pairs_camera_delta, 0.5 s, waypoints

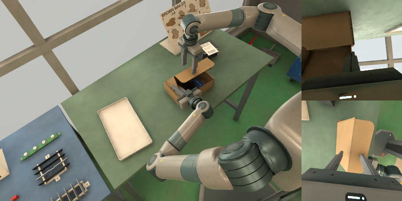R 206 -179 1076, 13 57 81, 51 66 -55, 71. L 134 -80 1150, -48 -48 73, -83 51 -21, 2. Base. Camera 1869, -13 -57 -81

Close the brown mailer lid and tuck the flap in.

R: position x=-3 y=+13 z=+43 rotation rx=+4.9 ry=-2.5 rz=+0.8 grip=-43 | L: position x=-1 y=+0 z=+0 rotation rx=-0.4 ry=+0.4 rz=-0.4 grip=-1 | base forward=+0 left=+0 turn_left=+0.0
